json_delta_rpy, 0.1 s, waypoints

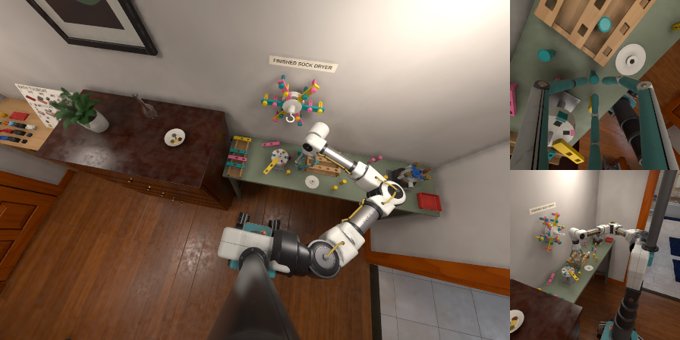R 521 -192 896, -11 -2 -99, -98 -14 11, 33, tips 0 -23 199, 20 11 199, -20 12 199. Base. Camera 63 3 1853, 35 8 -93, 21 -98 -1

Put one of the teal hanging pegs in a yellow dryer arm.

{"arm": {"position": {"x": 0.2, "y": -1.1, "z": -22.5}, "rotation": {"roll": -0.2, "pitch": -0.3, "yaw": 0.3}, "thumb": {"thumb_x": 0.0, "thumb_y": 0.1, "thumb_z": 0.0}, "index": {"index_x": 0.3, "index_y": 0.1, "index_z": 0.1}, "middle": {"middle_x": -0.3, "middle_y": 0.2, "middle_z": 0.1}}, "base": {"forward": 0.0, "left": 0.2, "turn_left": 0.0}}
